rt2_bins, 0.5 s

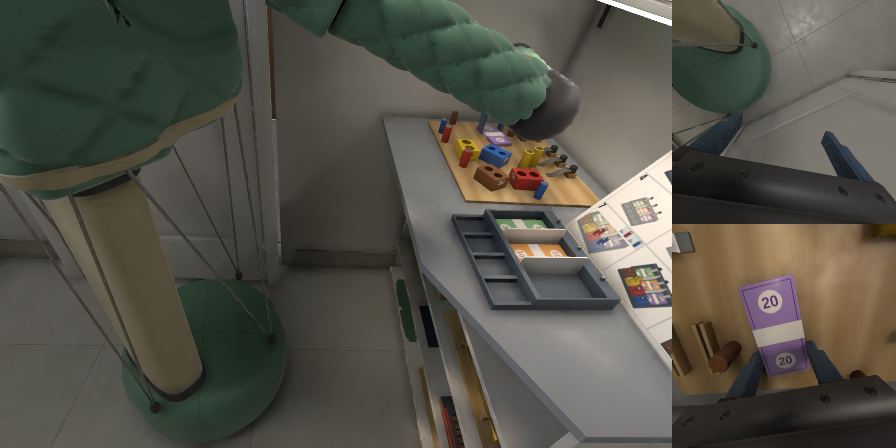R 882 -431 807, 0 0 -100, -75 66 0, 59. L 14 352 656, 0 0 -100, 0 100 0, 110. Base. Camera -295 -707 1306, 61 44 -65, 63 -77 7

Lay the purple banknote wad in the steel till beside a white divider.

0 88 104 170 130 125 154 140 128 128 128 128 128 128 0 128 128 128
